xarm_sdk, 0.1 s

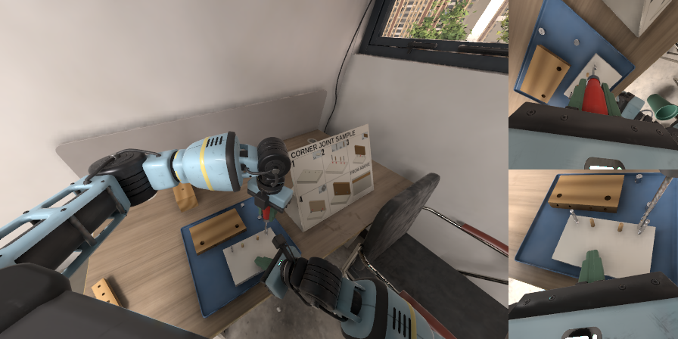R 392 51 37, 30 66 -69, 92 -40 1, 0. L 487 52 149, -1 1 -100, -39 -92 -1, 27. Base. Camera 191 20 580, 73 18 -65, 23 -97 0
right.set_servo_cartesian([392.4, 51.3, 37.4, 179.1, -46.5, 67.2])
right.set_gripper_position(0)
left.set_servo_cartesian([487.4, 52.4, 148.8, -179.5, 0.6, -23.2])
left.set_gripper_position(207)
base.move(0.0, 0.0, 0.0)

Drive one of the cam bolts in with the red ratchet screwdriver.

right.set_servo_cartesian([392.0, 49.9, 28.6, 179.4, -45.3, 66.9])
left.set_servo_cartesian([487.6, 51.9, 149.0, -179.7, 0.6, 3.0])
left.set_gripper_position(2)
